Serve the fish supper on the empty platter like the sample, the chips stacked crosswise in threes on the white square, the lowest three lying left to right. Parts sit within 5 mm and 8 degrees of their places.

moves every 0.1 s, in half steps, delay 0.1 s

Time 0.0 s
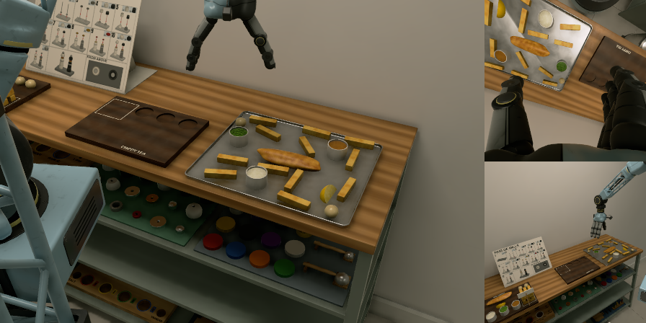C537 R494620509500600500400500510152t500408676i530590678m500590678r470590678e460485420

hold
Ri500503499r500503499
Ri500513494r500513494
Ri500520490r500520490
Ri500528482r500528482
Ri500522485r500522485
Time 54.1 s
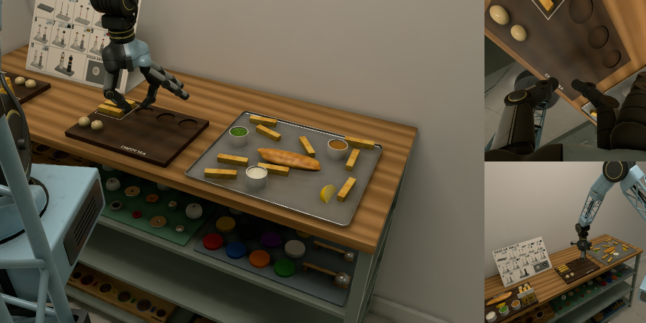C537 R434656517504600502596495527023t500475676i530625657m500522678r470625657e403494453

R562500478500572500500
R561500479500572500500
R559500478499570498500
R561502476499570498500
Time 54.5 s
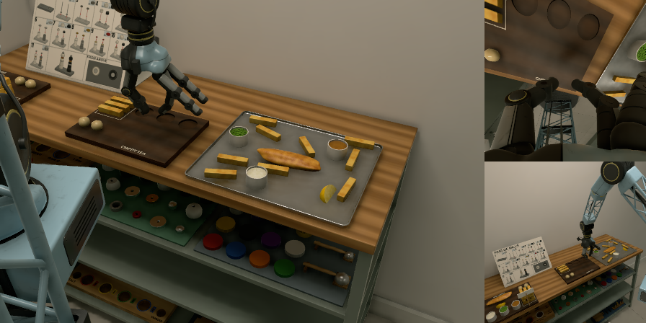C537 R446656513504600499597496477023t500475676i530625657m500522678r470625657e403496455

R562502478499572498500
R564502477499572498500
R564504477499570498500
R566506476500570500500
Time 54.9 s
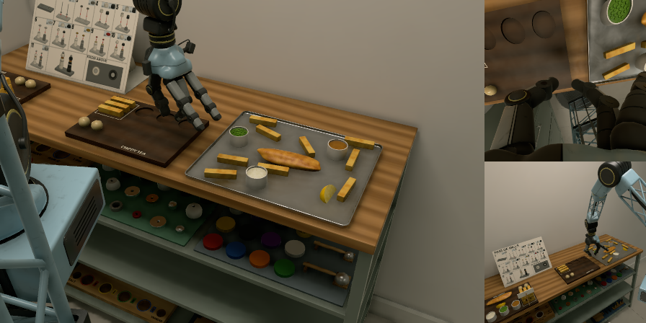C537 R458656508504600496574495433023t500475676i530625657m500522678r470625657e403499459

R570508475500570500500
R574508475500572500500
R576512474499572498500
R581516470499572498500
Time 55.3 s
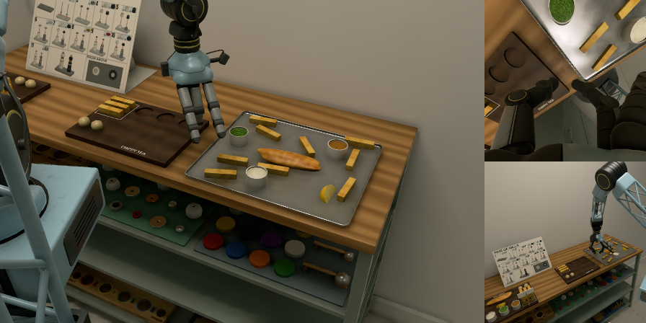C537 R472658503501600495532495406023t500475676i530625657m500522678r470625657e406504464

R586528467499568498500
R589542465500562500500
R575554472502546499500
R546560482502526499500
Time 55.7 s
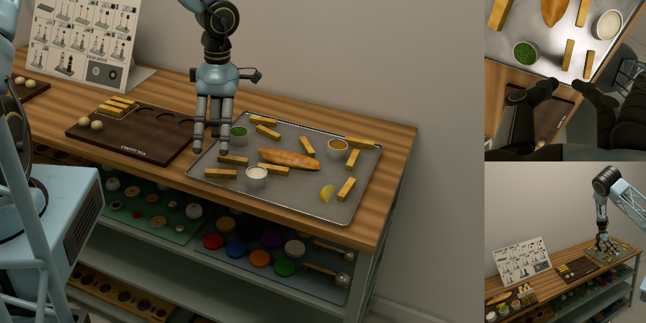C537 R491664497498600494480494402023t500475676i530625657m500522678r470625657e417514473

R519548492500510500500
hold
hold
hold
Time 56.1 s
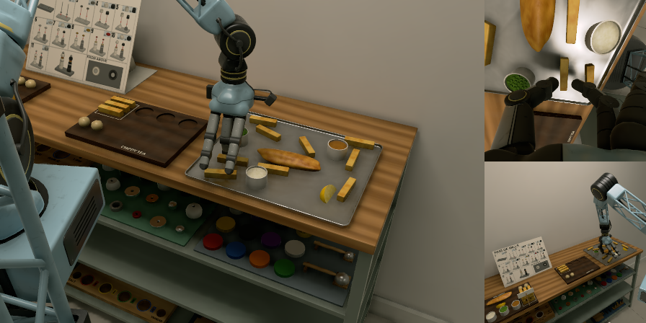C537 R495672495498600494473494404023t500475676i530625657m500522678r470625657e421519476

hold
R501516502
R502532499500498500500e505522516
R502538499
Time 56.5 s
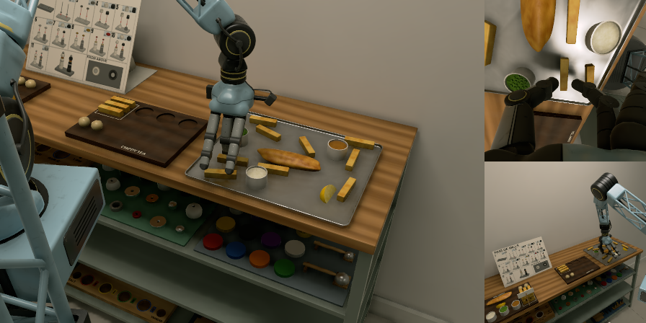C537 R495674495498600495473494404023t500475676i530625657m500522678r470625657e422521477

R500532500
R500522500
R500516500
R500508500
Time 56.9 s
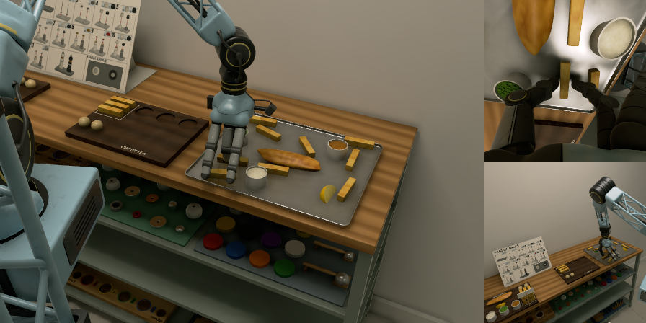C537 R495679495498600494474494404023t500475676i530625657m500522678r470625657e423524479

hold
hold
hold
R499500498t500504500m500498501
Rt500506500m500496501
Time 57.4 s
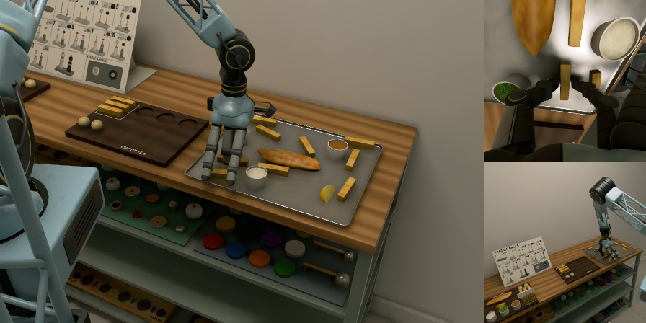C537 R495680495498600495474495404023t500476676i530625657m500522678r470625657e424524479

Rm500496500
Rt500506500m500494500
Rt500501499m500498499
Rt500502499i500498502m500495498r500498502
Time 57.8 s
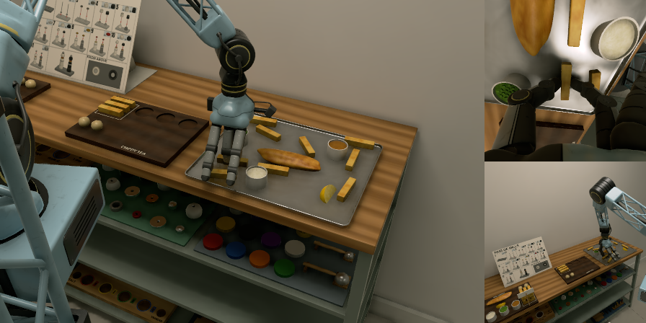C537 R495680495498600495474494404015t500481676i530625657m500519679r470625657e423524479

R500500500i500496503r500496504
R498496501t500504499i500495504m500494498r500495504
R497478502i500496503m500495499r500496504
R492458506500498500500i500494505r500497503
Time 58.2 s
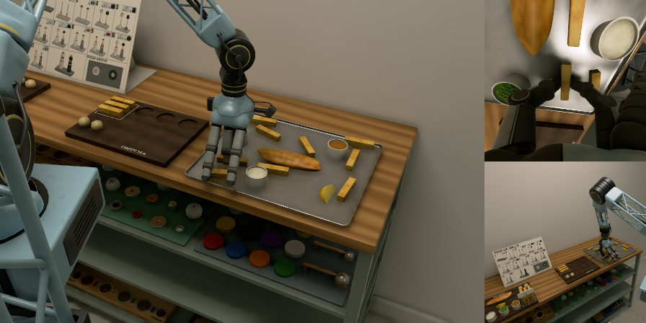C537 R495680495498600495474494404014t500481676i530621660m500518678r470621660e423524479

R469442523502490499500i500494505r500495504
R441442541499482498500r500497502
R412450563499472498500i500498501r500499500
R397464573500464500500
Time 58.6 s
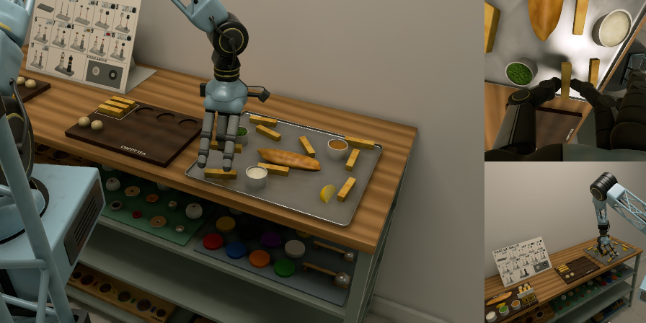C537 R489670499499600495480495402014t500481676i530615665m500518678r470614666e416517475

R392476576500458500500
R391484574498452501500i500499501
R388492576500448500500
R389494578500446500500
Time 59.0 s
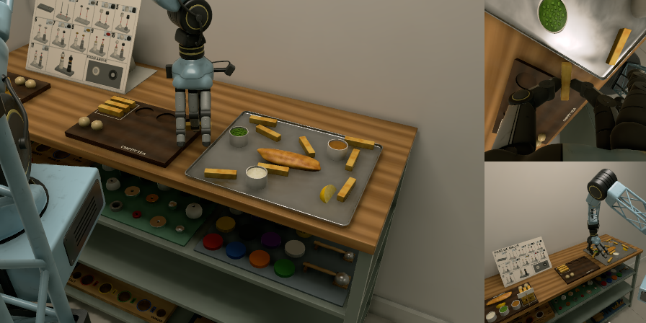C537 R468664514501600494508494400014t500481676i530614665m500518678r470612667e401513472

R390498577501444502500
R390500577501442502500
R389502575501442502500
R389500575500444500500
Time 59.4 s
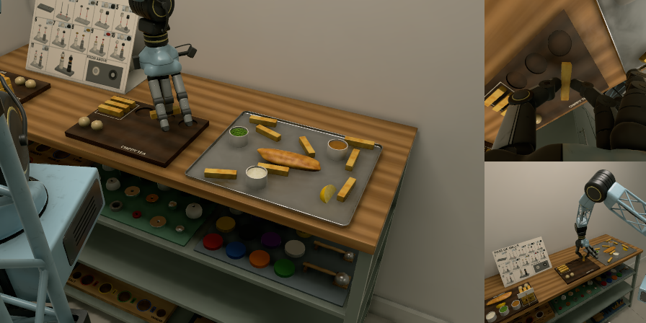C537 R446664529503600495545494411014t500481676i530613666m500518678r470612667e390514471

R389502575500446500500
R389506575501450502500
R391510574501454502500
R397510573501460502500
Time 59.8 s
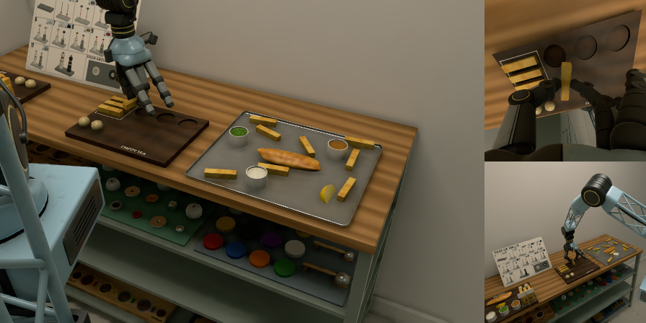C537 R424664544505600496575494434014t500481676i530613666m500518678r470612667e382518471

R408514563501468502500
R426520551501478502500
R453526534503488501500
R474528519503494501500
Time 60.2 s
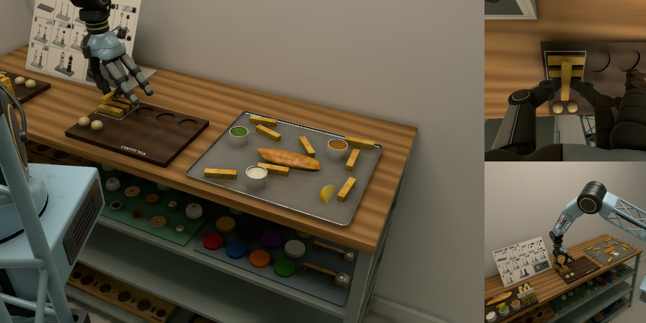C537 R405667557505600497588494454014t500481676i530613666m500518678r470612667e375525474

R492520506
hold
R502500499500500500500
hold
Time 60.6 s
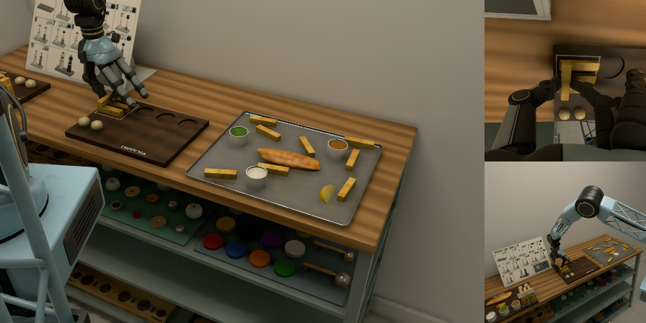C537 R402671560505600498590495456014t500481676i530613666m500518679r470612667e374528476

hold
R499500503t500502499m500497499r500503498
R498502504t500501500m500499500r500501500
Rt500499500m500501500
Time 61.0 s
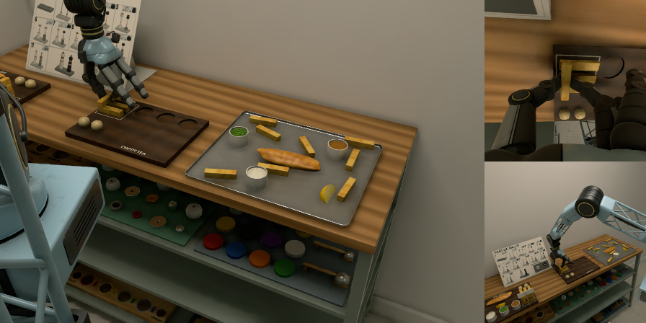C537 R402671560505600498590494456014t500481676i530613666m500518679r470612667e374529476

Rm500501500
Rt500498500m500501500r500498501
R502496499t500498500m500501500r500497502
R503480498t500494500i500501499m500505500r500498502e494490492
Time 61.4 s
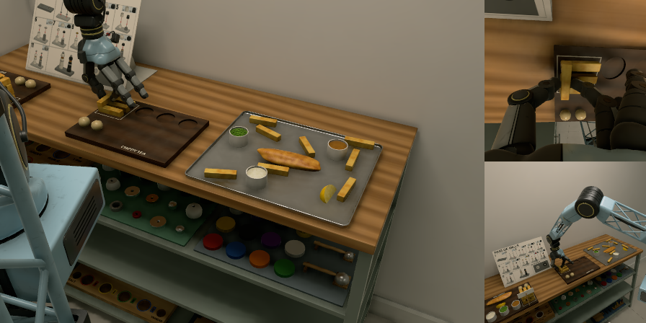C537 R402672560505600498590494456017t500480676i530613666m500520679r470612667e374529476

R512460497t500492499i500506495m500507499r500507495
R541444490t500489499i500509493m500510499r500511491
R576444481500498500500t500488500i500509493m500511500r500510492
R609454473t500488500i500506495m500512500r500509493
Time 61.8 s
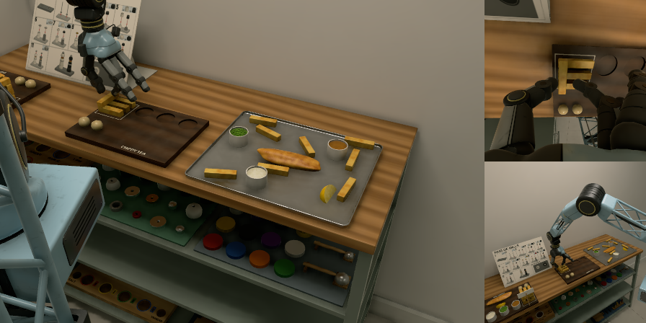C537 R404665559505600498590494456030t500473676i530617663m500526678r470615665e375525474

R623466469t500488500i500504497m500512500
R629478467t500488500m500512500r500503497
R631486466500498500500t500487500m500512500
R633490465t500487500m500512500r500503497
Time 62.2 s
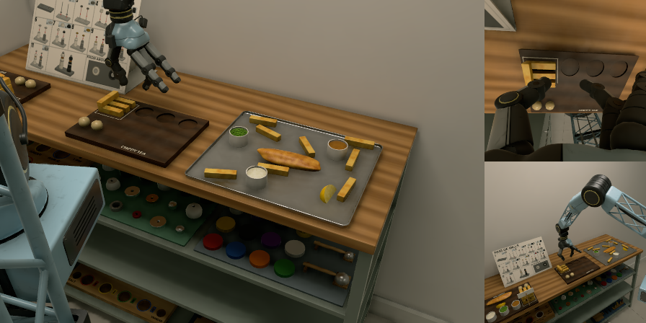C537 R428658554505600498590495457057t500460676i530624657m500540678r470623659e387517472

R633492465500498500500t500488500m500510500r500503497
R631496466
R631498466500498500500
R632498468500498500500
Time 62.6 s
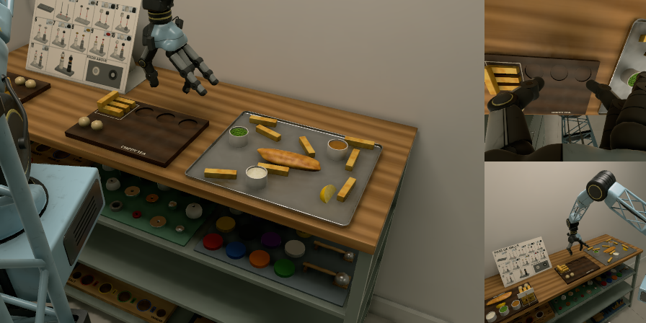C537 R454656547505600498591495458082t500447676i530625657m500552678r470621660e402514473

R634498467500498500500r500503497
R633500465501498502500
R630502465
R631500466500498500500r500503497
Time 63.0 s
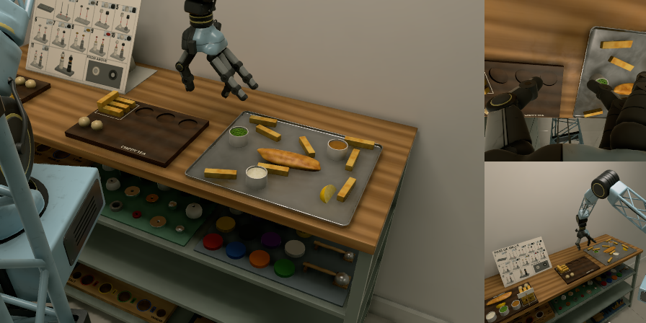C537 R481656540504600498592496460085t500445676i530624657m500553678r470620662e419515473

R631498466500498500500
R631498466500498500500r500503497e577522500
R633500465500498500500r500506494
R631502466500498500500r500507494
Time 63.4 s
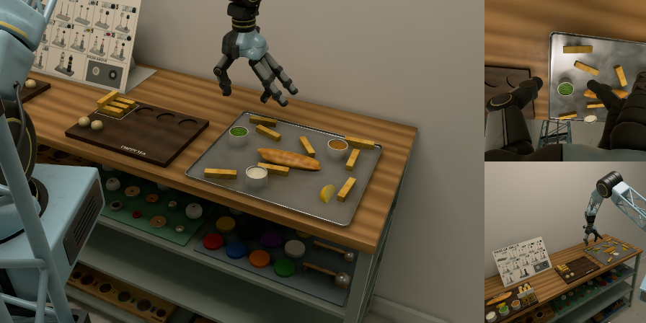C537 R507656534503600498592497461085t500445676i530624657m500553678r470618663e436518473

R631502466502498499500
R631504466502498499500r500503497
R631504466r500503497
R631508466500498500500
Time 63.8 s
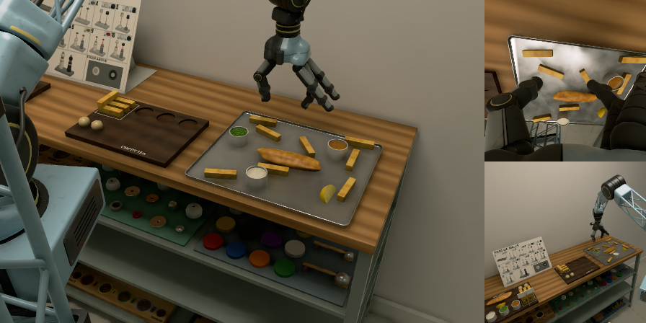C537 R533656527503600499593497463085t500445676i530624657m500553678r470623659e453524472

R631512466r500503497
R628520466r500505496
R625528468502498499500
R613540471
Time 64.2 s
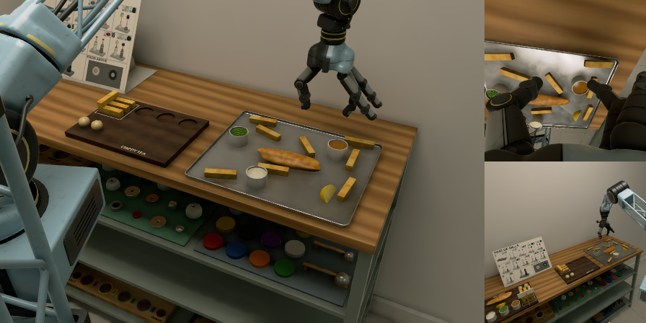C537 R560659520502600498593497464085t500445676i530624657m500553678r470620661e471535469

R594548476
R561556484502500499500
R531554492
R509536499
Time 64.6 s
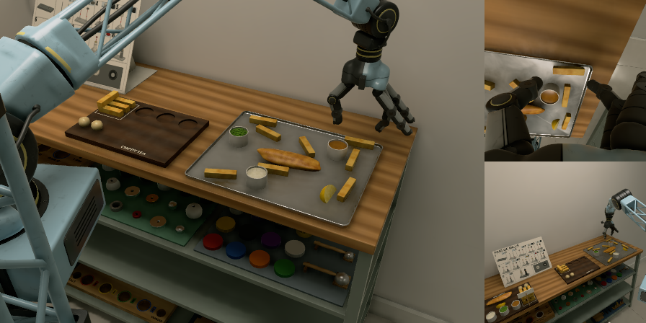C537 R579668515502600498594498465085t500445676i530624657m500553678r470623658e486549466

hold
hold
hold
hold
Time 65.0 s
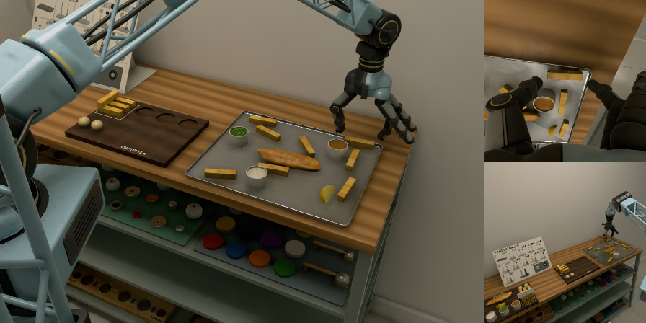C537 R580672515503600499594497465085t500445676i530624657m500553678r470623658e488552466

R500516500
R502530499
R501538497
R500530500
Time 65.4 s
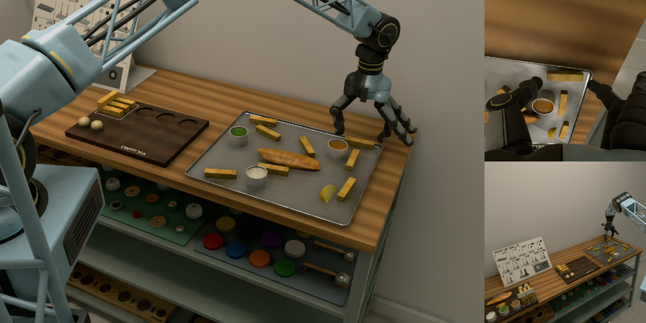C537 R580675515503600499594497465085t500445676i530624657m500553678r470623658e488554466

R497522499
R500516500
hold
hold
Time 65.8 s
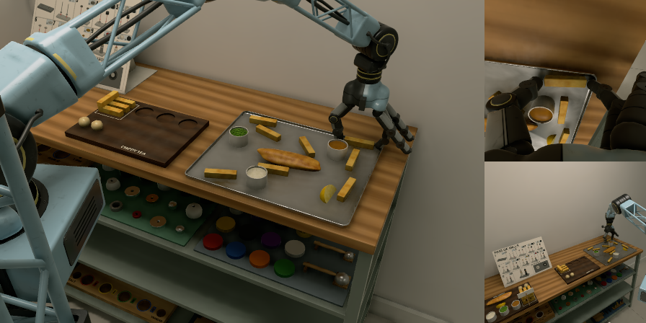C537 R580680515503600499594497465084t500445676i530624657m500552678r470623658e489557466

R500502500m500502500
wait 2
R500500500t500503500m500497500r500501499
Rt500505500m500495500
hold
Rt500505500m500495500r500502498
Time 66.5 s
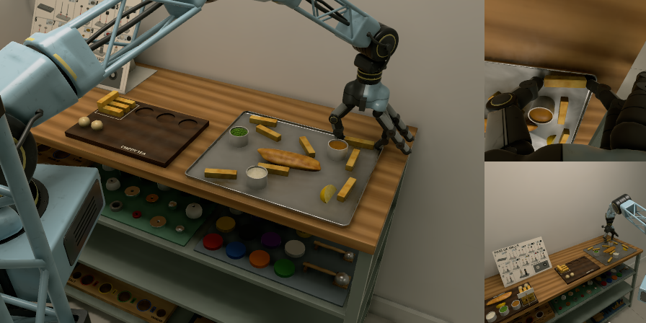C537 R580680515502600499594497465080t500446676i530624657m500549678r470623659e489557466

Rt500501500m500499500
Rt500502500i500498502m500496500r500501499
Ri500496503r500499501
R500496500t500503500i500495504r500498502
R497478499i500496503r500498502
R488458503500498500500t500504500i500494505r500498502
R459442510500494500500i500494505m500496499
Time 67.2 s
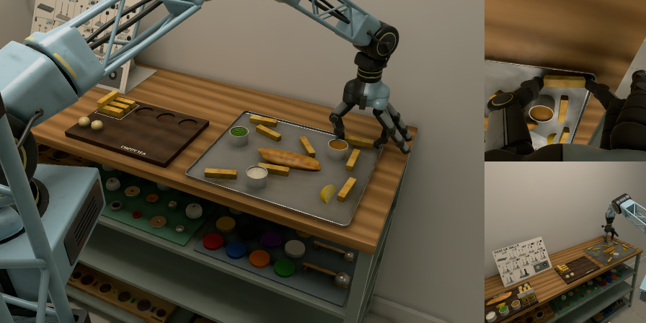C537 R580678515503600499594497465076t500448676i530619661m500547678r470620661e489556466

R426442518500488500500
R395450526500482500500e421416518
R377462528498476501500
R369476531498472501500
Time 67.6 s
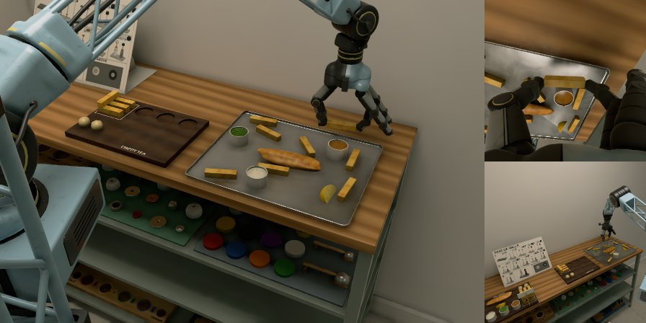C537 R564667519503600500596497474075t500449676i530614666m500547678r470619662e479542468

R368484532498470501500
R367490530498468501500
R367492530498464501500
R367496530498462501500
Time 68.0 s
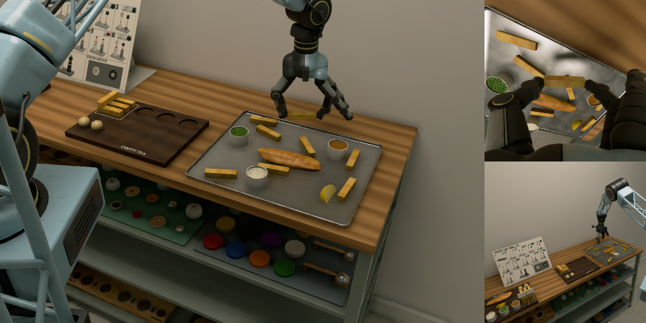C537 R538665525503600500600497495075t500449676i530614666m500547678r470619662e463528470

R369496531498462501500
R368498532498460501500
R369498531500458500500
R367500530501458502500
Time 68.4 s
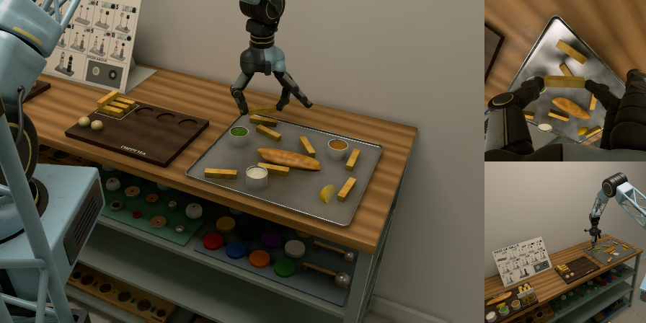C537 R511664531503600500597497523075t500449676i530614666m500547678r470619662e449520470

R369500531499458503500
R368500532498458501500
R368500532498460501500
R368500529500460500500
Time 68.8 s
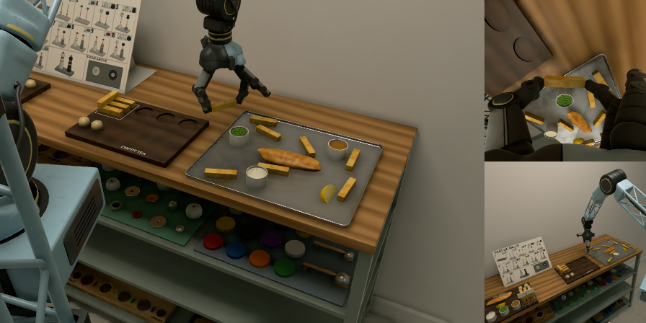C537 R485664537503600501586497550075t500449676i530614666m500547678r470619662e438514470

R368500529501462502500
R369500531499462503500
R368502532499464503500
R369504531500466500500
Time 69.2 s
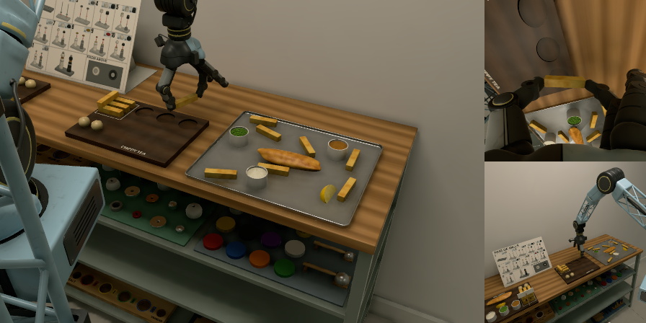C537 R459664543502600502570497572075t500449676i530614666m500547678r470619662e426511470

R368506529500468500500
R369508531500470500500
R374512530501474502500
R389516525501480502500
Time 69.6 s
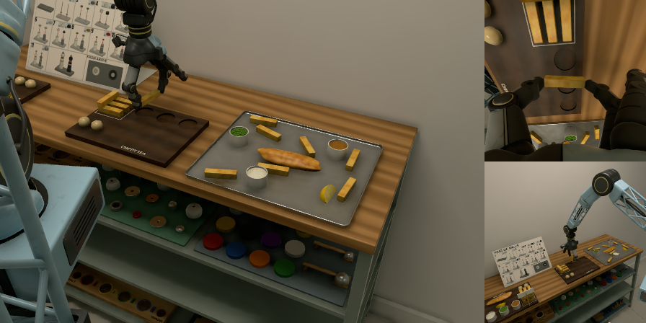C537 R432666550502600502552497585075t500449676i530614666m500547678r470619662e415512471

R411518521500486500500
R441524515500492500500
R467528508500496500500
R489520502501498502500
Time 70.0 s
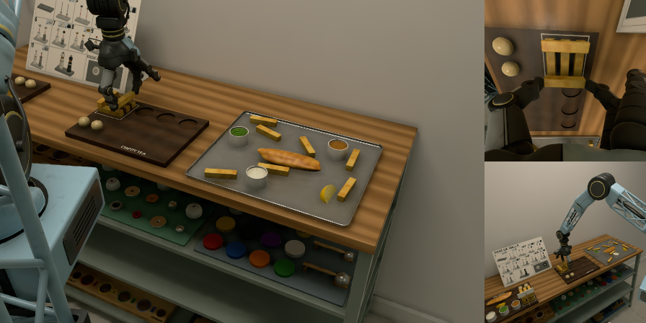C537 R416670553502600502544497590075t500449676i530614666m500547678r470619662e405515474

hold
hold
hold
hold
R503502501500498500500t500501500m500498500
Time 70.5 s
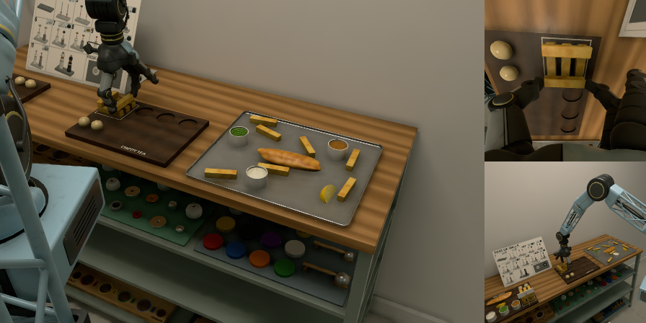C537 R415672554501600503544497590075t500449676i530614666m500547678r470619662e405517475

R501504502t500499500m500499500
R501504502500498500500m500501500
Rt500499500m500501500
Rt500499500m500502500
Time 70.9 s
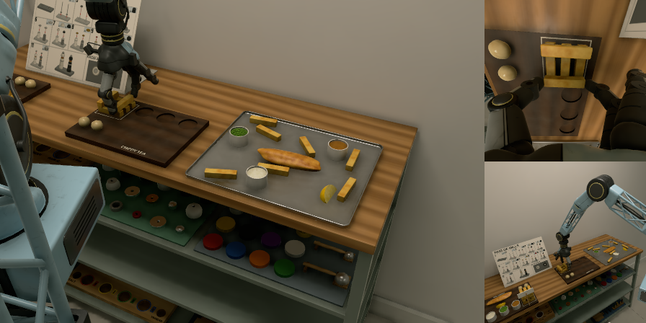C537 R415672554501600503543497590076t500448676i530614666m500548678r470619662e406517475

R502496499t500498500m500502500
R503480498t500495500m500504500
R511460495t500496500
R539444486t500498500i500504497m500504500r500502498
